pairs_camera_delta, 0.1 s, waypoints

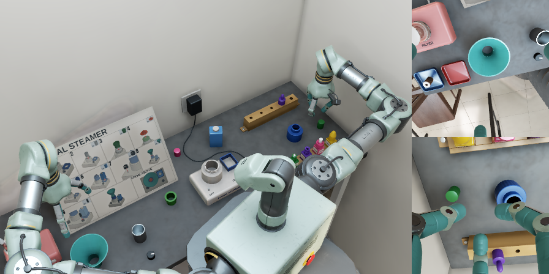R 410 -105 1671, 2 64 77, -100 -5 7, 38, tips 0 -27 147, 23 13 147, -23 14 147. L -399 200 1263, 2 64 77, 70 -56 45, 142, tips 0 82 147, 71 -41 147, -71 -41 147. Base. Camera 1378, -2 -64 -77

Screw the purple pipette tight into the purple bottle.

R: position x=-60 y=-52 z=+48 rotation rx=-0.6 ry=-37.6 rz=-45.0 grip=+1 thumb thumb_x=+0 thumb_y=+0 thumb_z=+0 index index_x=+1 index_y=+0 index_z=+0 middle middle_x=+0 middle_y=+0 middle_z=+0 | L: position x=+0 y=+0 z=-1 rotation rx=+0.1 ry=+0.0 rz=+0.0 | base forward=+0 left=+0 turn_left=+0.0
